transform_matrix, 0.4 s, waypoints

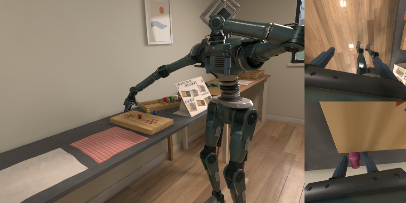R 542 -630 837, 26 -38 -89, 82 57 -1, 42. L 359 293 1222, 0 0 -100, 1 -100 0, 110. Base. Camera 996 1000 1336, -38 -89 -25, -91 41 -8
right matrix: -0.509 0.822 0.256 0.542 0.730 0.569 -0.378 -0.630 -0.457 -0.006 -0.890 0.837; gripper: 0.042
left matrix: 1.000 0.009 0.001 0.359 0.009 -1.000 -0.001 0.293 0.001 0.001 -1.000 1.222; gripper: 0.110
base: 0.000 0.000 0.000

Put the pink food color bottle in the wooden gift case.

right matrix: -0.507 0.823 0.255 0.542 0.731 0.568 -0.379 -0.631 -0.457 -0.006 -0.890 0.838; gripper: 0.034
left matrix: 1.000 0.001 0.001 0.359 0.001 -1.000 0.000 0.293 0.001 0.000 -1.000 1.222
base: 0.000 0.000 0.001
